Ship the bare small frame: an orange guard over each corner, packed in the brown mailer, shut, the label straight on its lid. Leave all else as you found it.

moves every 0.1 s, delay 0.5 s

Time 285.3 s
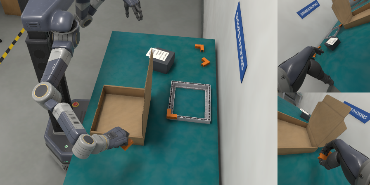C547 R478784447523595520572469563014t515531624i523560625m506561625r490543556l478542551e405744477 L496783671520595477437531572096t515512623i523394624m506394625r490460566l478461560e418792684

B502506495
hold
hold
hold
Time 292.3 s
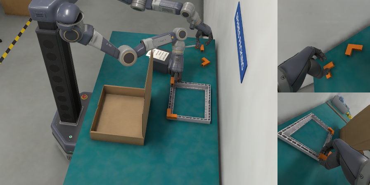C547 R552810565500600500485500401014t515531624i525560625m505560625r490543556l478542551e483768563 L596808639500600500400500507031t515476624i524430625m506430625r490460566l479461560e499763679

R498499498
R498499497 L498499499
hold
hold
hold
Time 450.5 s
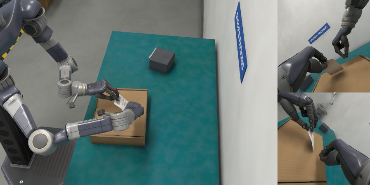C547 R493793486510597523533474591000t515542624i524550626m506550625r490541560l479540555e408758427 L472785506578563496437578500000t515458624i524447626m507447625r490457556l478458551e402802581

R496502509498502501500 L493513501
R496502508499502501500 L495510501
R497502507499502500500 L496509501
R497502507499501500500 L496506501
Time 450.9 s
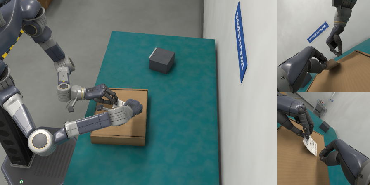C547 R491794490510598520537478590000t515542624i524550626m506550625r490541560l479540555e408758427 L470792506578563496437578501000t515458624i524447626m507447625r490457556l478458551e398803583

R498500505499501500500 L497503501
hold
hold
hold
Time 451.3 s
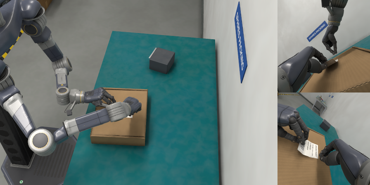C547 R490796494509598517540480589000t515542624i524550626m506550625r490541560l479540555e408758427 L468798506578563496437578501000t515458624i524447626m507447625r490457556l478458551e394804584

hold
hold
hold
hold
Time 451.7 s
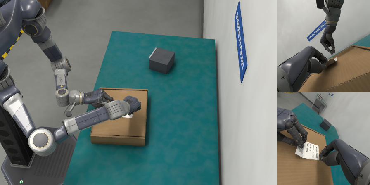C547 R489796496510598516542482589000t515542624i524550626m506550625r490541560l479540555e408758427 L467800506578563496437578501000t515458624i524447626m507447625r490457556l478458551e392805585

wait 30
R497503509498501501500
R495508518497503502500
R494510522496503502500e508495506
R495511521496503501500e508495506
R496510514497502501500
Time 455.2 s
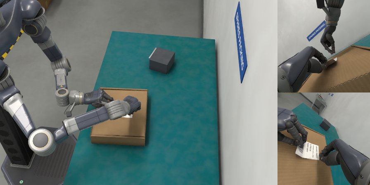C547 R489796495510598516542482589000t515542624i524550626m506550625r490541560l479540555e408758427 L467800506578563496437578501000t515458624i524447626m507447625r490457556l478458551e392805585

R498510506
R499509501
R499508500t500503499
R499508500500500500500t501512495i498493497m500494497r499500501
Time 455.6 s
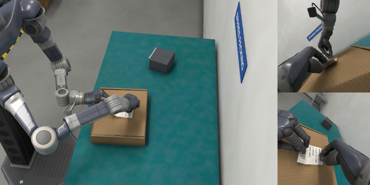C547 R488801504507599510546488588000t515542624i524550626m506550625r490541560l479540555e411756429 L467800506578563496437578501000t515458624i524447626m507447625r490457556l478458551e392805585

Rt503521490i497488495m499489494r499500499l500500499 Lt502490496i499506498m499505498
Rt503526487i496486493m499487492r500501498l500501498 Lt501496499i500502499m500502499
Ri496487494m498488493 Lt500501500i500499500m500499500
Rt503522488i496488494m499490494r500501497l501501498 Lt500502500i500498500m500498500
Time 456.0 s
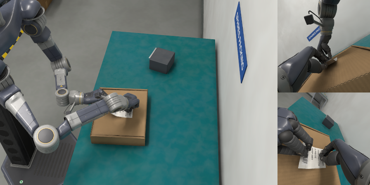C547 R487803505507599509547489588000t515542624i524551626m506550625r490541560l479540555e412757430 L467800506578563496437578501000t515458624i524447626m507447625r490457556l478458551e392805585

Rl500501498 Lt500503500i500497500m500496500
Rt503523489m497490494r499501498 Lt500504500i499495500m500495500
Rr500501498l500500498 Lt500514500i500487500m500488500r500502503l500500503
Lt500515500i500489500m500491501r500503504l500501503
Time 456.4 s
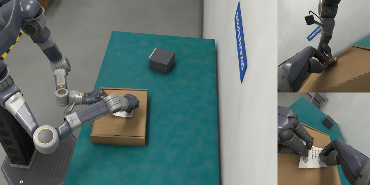C547 R487804505507599509547488588000t515545623i524549625m505548624r490542559l478541554e412757430 L467800506578563496437578501000t515459624i524447626m507447625r490457556l478458551e392805585

Lt500514499m500494500r500502507l501502506
Lt499510499l500501503
Lr500500504
Ll500500502
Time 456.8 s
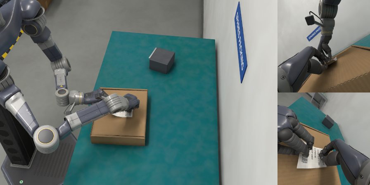C547 R488804505507599510547488587000t517545623i525549625m508548624r490543557l478542552e412757430 L467800506578563496437578501005t515462624i524443626m507442625r490457556l478458551e392805585

L495499500t499503500r500500502
L489497501t499501500r500500502
L484495503l500500502
L484489509501503503500t500496501
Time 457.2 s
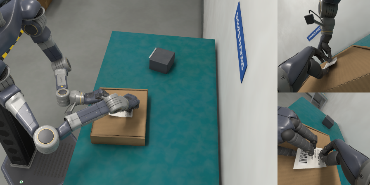C547 R488804505507599510547488587000t517546623i525549625m508548624r490543556l478541551e412757430 L468800507578563496437578500027t516476624i524433626m507434625r490460563l478460556e393805585

L488483516503507506500t500495501
L496478524503511508500l501501501
R498504501 L505476531503513510500t500497500
R496499501 L511478534503512509500
